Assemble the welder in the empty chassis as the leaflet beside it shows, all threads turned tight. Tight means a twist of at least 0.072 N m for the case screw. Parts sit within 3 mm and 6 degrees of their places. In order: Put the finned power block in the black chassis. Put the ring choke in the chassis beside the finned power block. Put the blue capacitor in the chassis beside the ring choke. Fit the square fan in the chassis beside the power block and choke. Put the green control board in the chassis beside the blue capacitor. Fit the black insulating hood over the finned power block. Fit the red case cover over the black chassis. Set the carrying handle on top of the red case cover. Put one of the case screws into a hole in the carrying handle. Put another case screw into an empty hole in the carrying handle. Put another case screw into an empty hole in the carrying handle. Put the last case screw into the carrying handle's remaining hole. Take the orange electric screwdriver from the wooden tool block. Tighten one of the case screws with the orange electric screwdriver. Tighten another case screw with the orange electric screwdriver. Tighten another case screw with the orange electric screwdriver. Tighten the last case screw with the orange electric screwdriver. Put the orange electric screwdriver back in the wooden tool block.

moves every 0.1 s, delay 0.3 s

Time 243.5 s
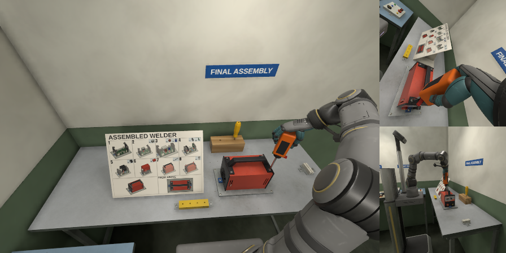C539 R588601354502600501411501546035t516516604i517565605m503564606e564555283

R500506501
R500506501500501500500
R501505501
hold
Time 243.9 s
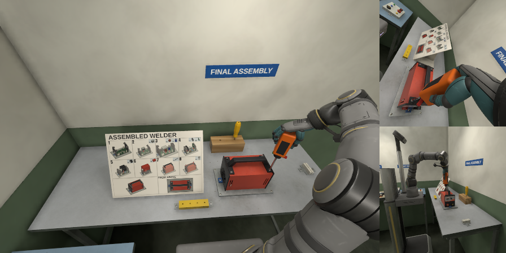C539 R588601354502600501411501546035t516516604i517565605m503564606e564555283

hold
hold
R500505501
hold
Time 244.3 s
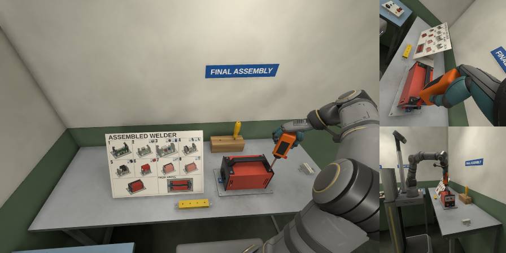C539 R588601354502600501412501547035t516516604i517565605m503564606e564555283

hold
R501505501500501501500
hold
R501505501
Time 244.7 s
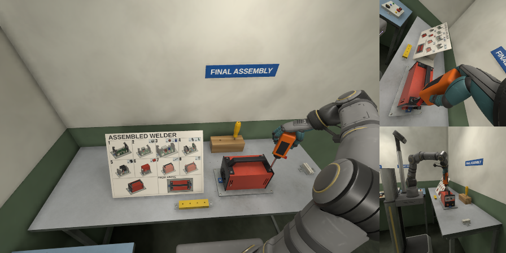C539 R588601354502600501412501547035t516516604i517565605m503564606e564555283

hold
R500505502499501500500
hold
R500505501
